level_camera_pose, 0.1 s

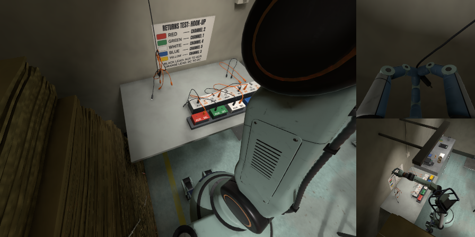R -127 -63 631, -35 12 93, -83 42 -36, 0, tips 0 -2 133, 9 7 132, -7 5 132. Base. Camera 1503, 0 85 53, 100 0 0
R468484408465512593417542464000t500500500i500500500m500500500 B500500500

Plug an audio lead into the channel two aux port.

R469473408465501594414539467020t500519481i476485475m523486474
